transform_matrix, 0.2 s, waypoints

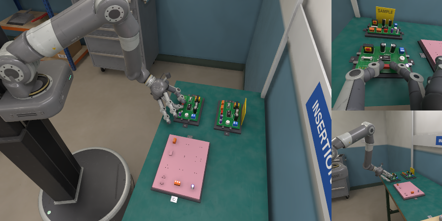R 645 88 46, 76 -36 -53, -39 -92 7, 13, tips 0 -19 175, 30 124 158, 0 17 177, -30 124 158. Camera 539 -675 811, 2 69 -73, 100 -8 -4
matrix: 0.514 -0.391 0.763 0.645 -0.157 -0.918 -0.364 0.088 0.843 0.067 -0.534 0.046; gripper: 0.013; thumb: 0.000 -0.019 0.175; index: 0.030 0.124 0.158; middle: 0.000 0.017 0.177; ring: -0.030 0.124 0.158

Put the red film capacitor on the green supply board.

matrix: 0.514 -0.391 0.763 0.644 -0.158 -0.918 -0.364 0.087 0.843 0.067 -0.534 0.043; gripper: 0.000; thumb: 0.000 -0.010 0.172; index: 0.030 0.124 0.157; middle: 0.000 0.004 0.172; ring: -0.030 0.124 0.157
